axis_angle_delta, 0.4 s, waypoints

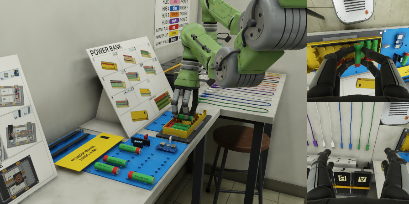R 328 -515 143, 0 0 -100, 0 100 0, 126, tips 18 -74 147, 18 74 147, -18 74 147, -18 -75 146. L 336 -148 50, 2 21 -98, 19 96 21, 13, tips 19 14 146, 18 -14 146, -18 -15 146, -18 14 146. Base. Camera 127 829 420, 29 -90 -31, -95 -32 3

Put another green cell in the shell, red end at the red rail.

right position: 0.0 0.1 0.1; thumb: 0.0 0.0 0.0; index: 0.0 0.0 0.0; middle: 0.0 0.0 0.0; ring: 0.0 0.0 0.0
left position: 0.0 -0.7 -0.1; rotation: -0.05 -0.27 0.96 5.0; gripper: 0.0; thumb: 0.0 -1.1 -0.5; index: 0.0 1.7 -0.7; middle: 0.0 1.6 -0.6; ring: 0.0 -1.5 -0.6
